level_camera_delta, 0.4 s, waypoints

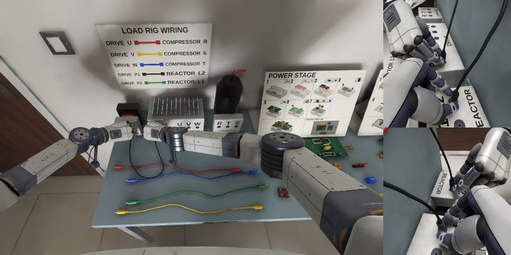R -162 649 488, -7 66 75, -100 -9 -2, 5, tips 14 32 124, 16 59 125, 7 45 63, -10 43 56, -22 42 51. L -269 647 485, 5 66 75, -100 9 -2, 4, tips 17 -34 125, 16 -60 125, 7 -45 63, -10 -43 56, -22 -42 51. Base. Head 0 52. Camera 707, 0 79 61, 100 0 0

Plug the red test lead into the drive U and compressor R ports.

R516481488500503500507t500496501i499506500m500498510r500497507l501497507 L498482489500495500508t500507500i499495500m500502510r500503507l501503507 B500500500 E500500
